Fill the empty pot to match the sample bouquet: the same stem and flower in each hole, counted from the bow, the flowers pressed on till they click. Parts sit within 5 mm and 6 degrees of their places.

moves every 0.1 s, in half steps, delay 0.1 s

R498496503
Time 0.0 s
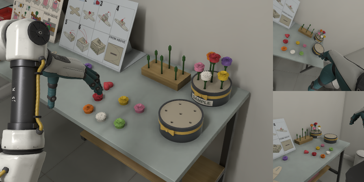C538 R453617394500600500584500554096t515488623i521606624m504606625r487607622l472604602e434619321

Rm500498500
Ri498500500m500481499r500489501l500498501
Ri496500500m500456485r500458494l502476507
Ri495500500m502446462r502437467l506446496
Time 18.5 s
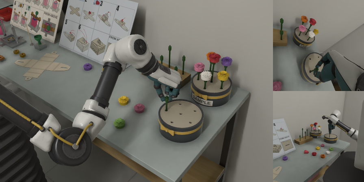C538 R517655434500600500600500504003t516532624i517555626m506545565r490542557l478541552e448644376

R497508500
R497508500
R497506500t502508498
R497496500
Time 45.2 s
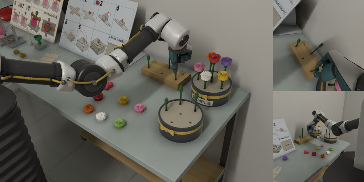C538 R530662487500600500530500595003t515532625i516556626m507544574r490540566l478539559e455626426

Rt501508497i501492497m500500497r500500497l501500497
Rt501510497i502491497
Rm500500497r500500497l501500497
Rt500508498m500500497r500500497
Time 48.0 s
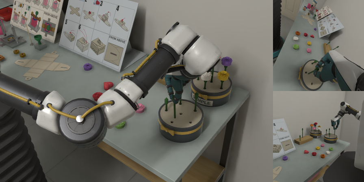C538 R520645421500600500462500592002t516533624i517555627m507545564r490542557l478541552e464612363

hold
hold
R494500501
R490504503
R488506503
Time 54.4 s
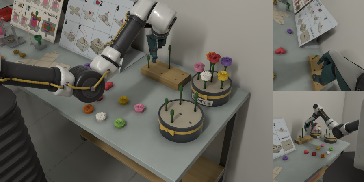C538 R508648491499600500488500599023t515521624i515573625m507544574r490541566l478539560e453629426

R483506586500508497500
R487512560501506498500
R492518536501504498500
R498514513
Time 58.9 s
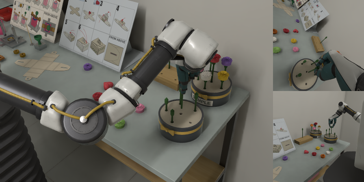C538 R529642426500600500496500600000t515537624i516560625m507544565r490542558l479541552e464615368

R524514466
R509514484
hold
hold
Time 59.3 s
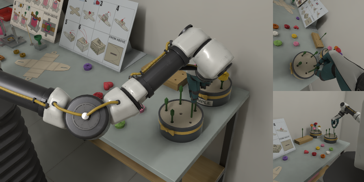C538 R534645420500600500496500600000t515537624i516560625m507544565r490542558l479541552e465614369

hold
R496498499
R494502498
R492506497
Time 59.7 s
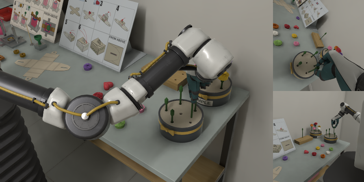C538 R534645420500600500496500600000t515537624i516560625m507544565r490542558l479541552e465614369

R493506495
R493508495
R495508497
R494506498
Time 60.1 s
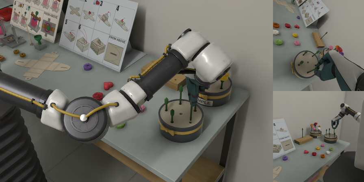C538 R534647419500600500496500600000t515537624i516560625m507544565r490542558l479541552e465614368

R496504499
R496504499
R496504499
R496506499
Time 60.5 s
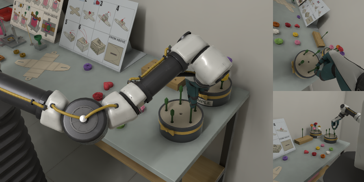C538 R534649419500600500496500600000t515537624i516560625m507544565r490542558l479541552e464614367

R497506498
R497508498
R497508498
R496508499
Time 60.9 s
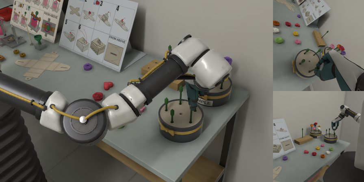C538 R534651419500600500496500600000t515537624i516560625m507544565r490542558l479541552e464615367

R496508499
R496508499
R497508498
R496508499
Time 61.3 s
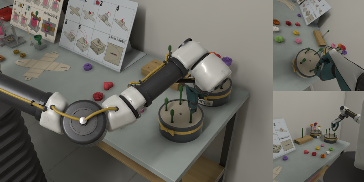C538 R534654419500600500496500600000t515537624i516560625m507544565r490542558l479541552e464616367

R496508499
R496508499
R496508499
R496508499
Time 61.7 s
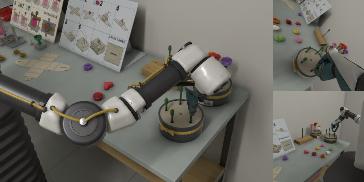C538 R534656419500600500496500600000t515537624i516560625m507544565r490542558l479541552e463617367

R496508499
R496508499
R496504499
R496494499
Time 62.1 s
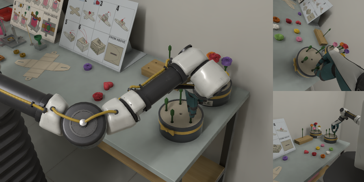C538 R534658418500600500496500600000t515537624i516560625m507544565r490542558l479541552e463618367

hold
R497496500
hold
hold
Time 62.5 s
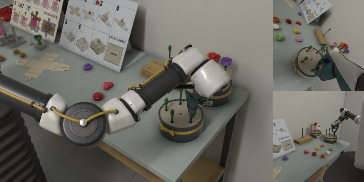C538 R534658419500600500496500600000t515537624i516560625m507544565r490542558l479541552e463618367

hold
R496494499t500504499i500496499r500501500
R496490499t500501500i500499500r500501500
R496472499t500499500i500502500r500499500
R497450500t500497500i500503500r500499500
R496428509500502500500t500491500i500507500m500500501r500499501l500500501
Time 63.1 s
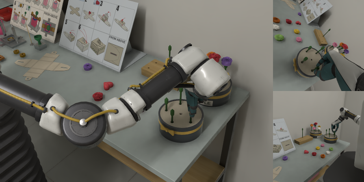C538 R534656419500600500496500600002t515536624i516561625m507544565r490542558l479541552e463617367

R494422525500508500500t500485500i499512500m500498503r500500502l500498502
R491442560500514500500t500488500i499508500m500498504l501497503
R489468595500520500500m499500506r499500504l501498503
R487486618500524500500i500501500m499501506
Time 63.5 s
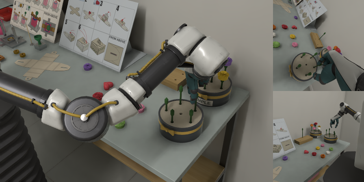C538 R533643424500600500501500600019t515523624i515572625m507543568r490541560l479539554e465615370

R487488621500526500500r500500504l500500502
R486490620500528500500r500500502l500500502
R487488618501528498500m500500501r500500502
R487488618501530498500r500500502l500500501
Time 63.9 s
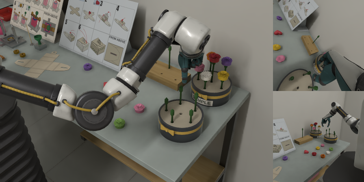C538 R531641448499600500519500598022t515521624i515573625m506543573r490541564l479538557e465624389

R487490618500530497500l500501501
R487490618498528499500r500499501
R487490618498528499500l500501501
R488488617500528497500
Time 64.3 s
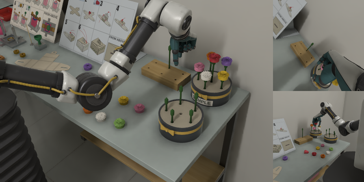C538 R529640472499600500538500592022t515521624i515573625m506543574r490541566l478539559e460627414

R487490614500526497500
R488492610501524498500
R489494598501520498500
R490506572500514497500
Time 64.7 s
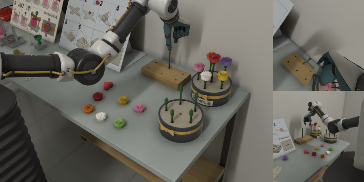C538 R527638496499600500555500584022t515521624i515573625m506543574r490540566l478539559e453620436

R494514543498510499500
R497514518
hold
hold
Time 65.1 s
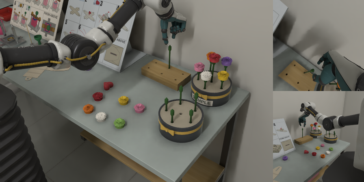C538 R526641507499600499561501579022t515521624i515573625m506543574r490540566l478539559e449614444

hold
R496518499t500505500i500496500
R496538499
R496546499i500496500
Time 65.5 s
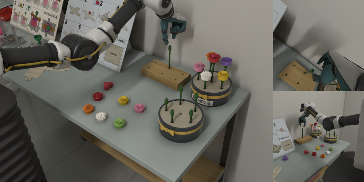C538 R526642507500600500561500579021t515522624i515572625m506543574r490540566l478539559e449615444

R498532499501500498500t500504500i500496500
R497518498t500504500i500496500
Rt500504500i500496500
R497496500t500504500i500496500
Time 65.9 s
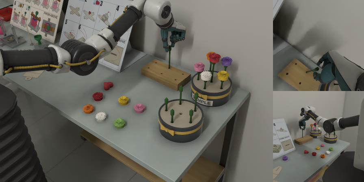C538 R526650507500600500561500579013t515528624i515567625m506543574r490540566l478539559e448619443

Rt500504500i500496500
Rt500504500i500496500
Rt500504500i500496500
Rt500504500i500495500
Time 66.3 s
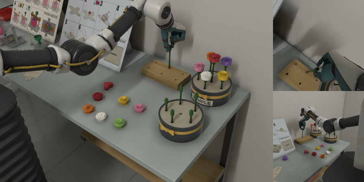C538 R526650507500600500561500579006t515532624i516563625m506543574r490540566l478539559e448618443

Rt500504500i500495500
Rt500502500i500497500
Rt500504499i500496499
Rt500507497i501493497m500500497r500500497l501500497
